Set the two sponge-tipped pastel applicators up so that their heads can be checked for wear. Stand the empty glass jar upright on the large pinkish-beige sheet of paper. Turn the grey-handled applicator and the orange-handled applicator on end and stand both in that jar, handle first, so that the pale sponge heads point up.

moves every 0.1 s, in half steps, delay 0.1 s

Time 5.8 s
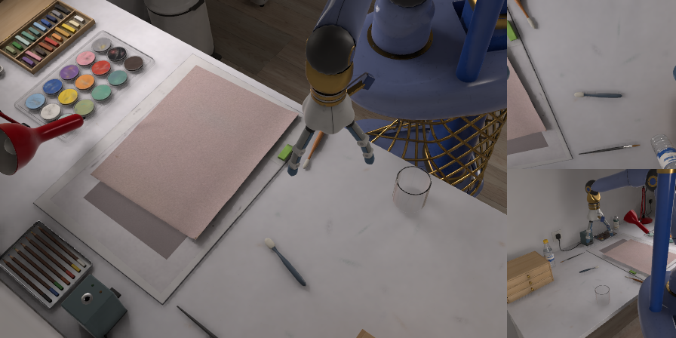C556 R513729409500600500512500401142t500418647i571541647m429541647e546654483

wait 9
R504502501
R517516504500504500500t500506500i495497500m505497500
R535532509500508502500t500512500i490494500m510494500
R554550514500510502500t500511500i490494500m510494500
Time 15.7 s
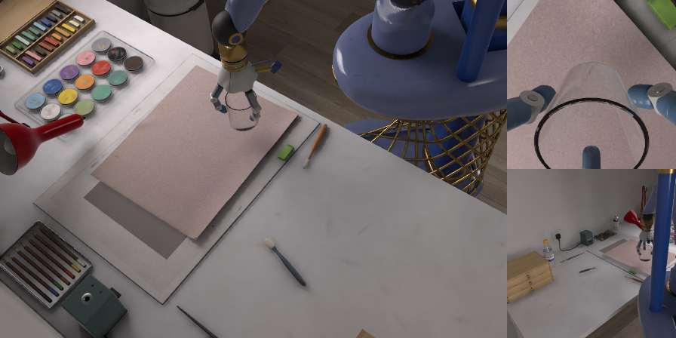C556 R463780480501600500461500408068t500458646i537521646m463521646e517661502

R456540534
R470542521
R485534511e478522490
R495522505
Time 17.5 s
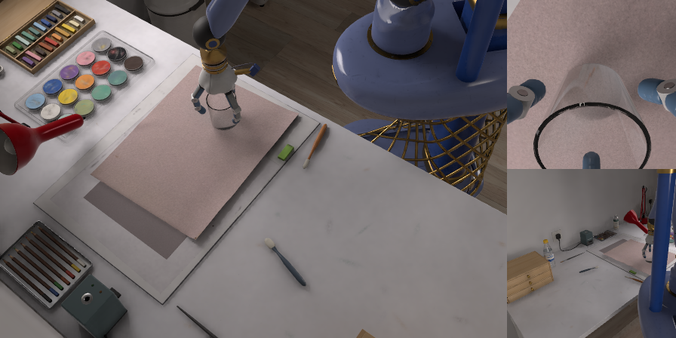C556 R454791487500600500461500408099t500443647i550529647m450529647e509669502

hold
hold
hold
hold
hold
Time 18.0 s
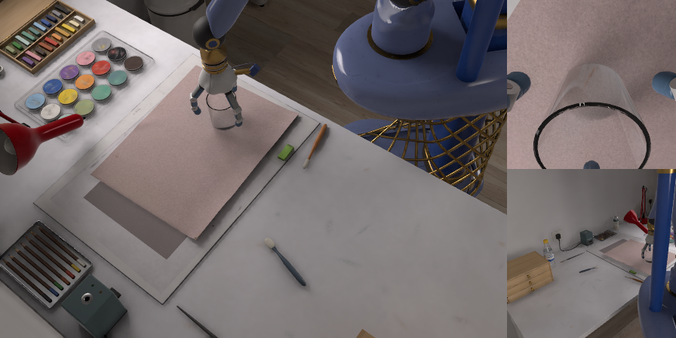C556 R454791487500600500461500408113t500435647i556532647m444532647e509669502

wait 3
R500476500t500508500i496498500m504497500
R502450500t500513500i491495500m509495500
R507430498502500499500t500512500i490494500m510494500
R517424492505500497500i490494500m510494500
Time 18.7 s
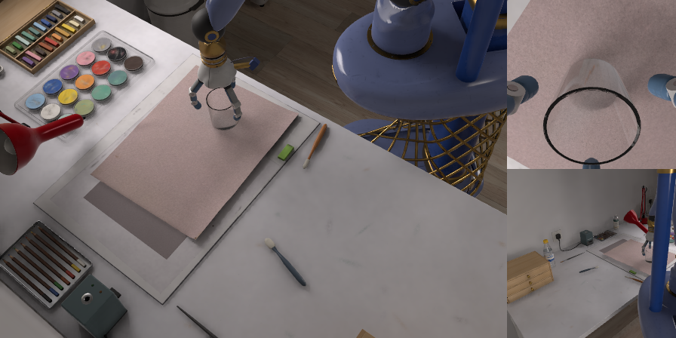C556 R455782487500600500461500408095t500447647i549528647m451528647e513664503

R539440477510502494500t500503500i490494500m510494500
R560462466517502492500t500502500i490494497m510494497
R575484457521502491500t500505500i490494493m510494493
R582502455523502489500t500508499i490494489m510494489
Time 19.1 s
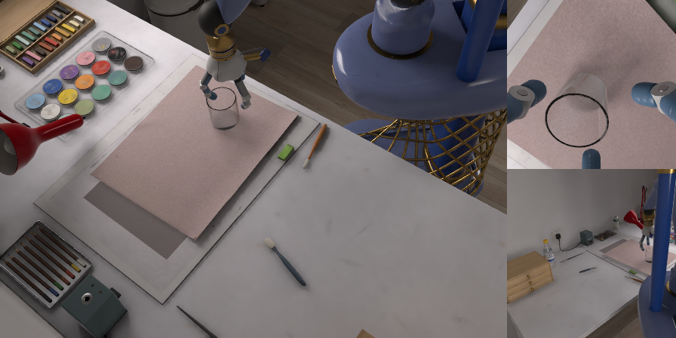C556 R467773481504599511460512409073t500450647i536521644m464521644e523659498

R580522454524502487500t500511493i489494489m511494489
R575536455524502487500t500512489i490494492m510494492
R574546459524502487500t500512488i491495496m510495496
R574552459524502487500t500511492i492495499m508495499
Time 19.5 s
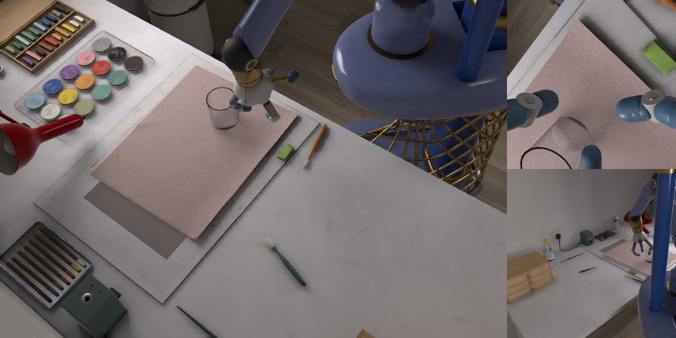C556 R484779472513595529460531414044t500465636i524514633m476514633e525662486

R572556458523502489500t500508496i495497500m505497500
R572554458523502489500t500505499i495498500m504498500
R574554459523502489500t500504500i497499500
R570554460521502489500t500506500
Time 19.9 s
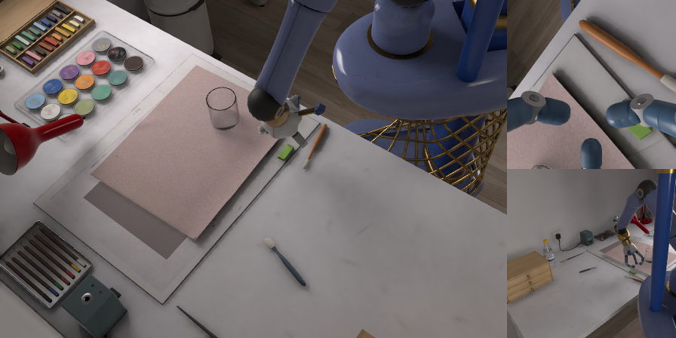C556 R501791463521587545462550422030t500474633i518511633m482511633e524673471

R555542470517500490500t500503499i498499499m502499499
R538528479510500492500t500507496i491495494m509495494
R519514490505502497500t500501500i499499500m501500500
R505504497t500504498i495497497m505497497
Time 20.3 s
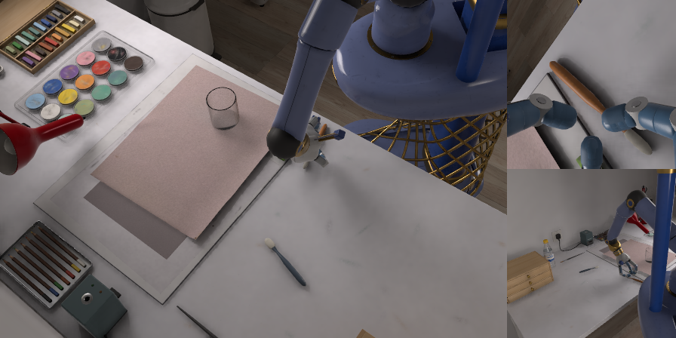C556 R509798458525581553465559427017t500480631i513508630m487508630e524681463

R500500500t500500502i505502503m496502503
Ri504502502
R500502500
R498510501
